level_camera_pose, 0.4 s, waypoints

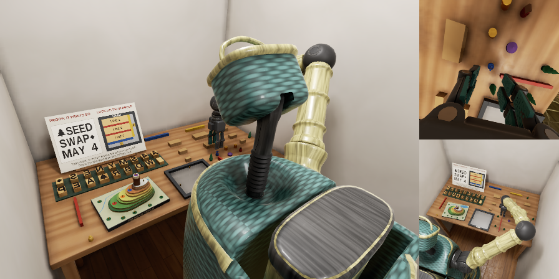R 65 656 1134, 0 100 -1, 58 0 -81, 49. Base. Camera 740, 2 49 87, 100 -5 0
R516664533500600499558500419049 B500500500

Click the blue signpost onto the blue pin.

R516665533499600499558500419049
